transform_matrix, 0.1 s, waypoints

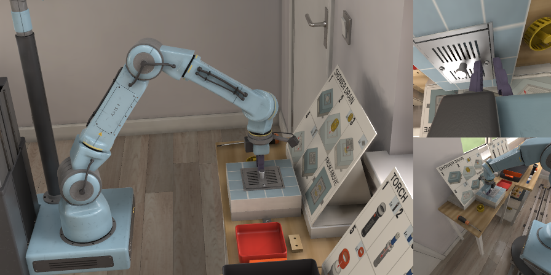R 575 -15 88, 0 0 -100, -4 100 0, 18. Base. Camera 404 -1583 1078, 1 87 -49, 100 -5 -5
matrix: -0.999 -0.041 -0.003 0.575 -0.041 0.999 0.003 -0.015 0.003 0.003 -1.000 0.088; gripper: 0.018
base: 0.000 0.000 0.000

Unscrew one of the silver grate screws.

matrix: -0.943 0.332 -0.001 0.572 0.332 0.943 0.005 -0.014 0.003 0.004 -1.000 0.088
